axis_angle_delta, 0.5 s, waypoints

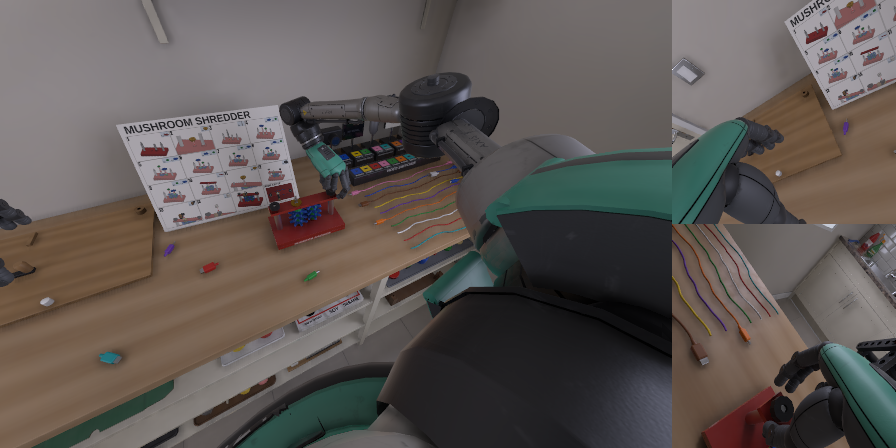R 488 -357 119, 1 1 -100, -96 -28 -1, 39, tips 15 19 124, 24 73 126, 6 74 125, -10 41 63, -21 38 56. L 486 189 280, 0 0 -100, -100 0 0, 96, tips 15 12 123, 21 -106 124, 4 -106 125, -13 -107 122, -28 -104 102. Base. Head -37 46. Camera 78 -48 529, 53 -42 -74, -60 -80 2

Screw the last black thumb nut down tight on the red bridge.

right position: 0.2 0.5 0.0; rotation: -0.13 0.10 -0.99 0.2; gripper: 2.8; thumb: -0.1 0.6 0.0; index: 0.0 -0.6 0.0; middle: 0.0 -0.6 0.0; ring: 0.0 -0.1 0.3; little: 0.0 0.0 0.3
left position: 0.0 0.0 0.0
head: -0.1 -0.1
